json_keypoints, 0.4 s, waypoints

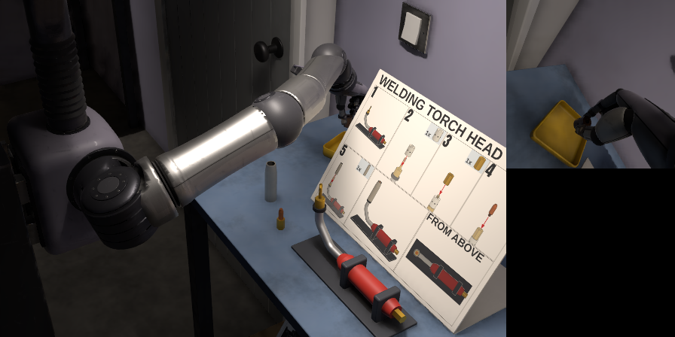R 666 57 99, -1 0 -100, 97 25 -1, 5, tips 13 27 105, 13 51 105, 5 38 53, -8 36 47. Base. Camera -160 -968 894, 40 71 -58, 87 -50 -1
{"arm": {"points": [666.7, 56.6, 218.9, 653.8, 53.6, 99.0, 677.8, 59.8, 98.8], "thumb": [13.0, 26.9, 104.5], "index": [13.0, 50.7, 105.4], "middle": [5.2, 37.9, 52.7], "ring": [-8.2, 35.8, 46.8]}, "base": [0.0, 0.0, 0.000]}

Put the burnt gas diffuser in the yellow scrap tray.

{"arm": {"points": [677.7, 54.3, 184.9, 668.5, 51.8, 64.9, 687.9, 56.6, 65.0], "thumb": [14.0, 42.4, 99.6], "index": [15.6, 35.7, 99.6], "middle": [5.1, 38.0, 53.0], "ring": [-8.2, 35.9, 47.6]}, "base": [-0.1, 0.1, 0.000]}
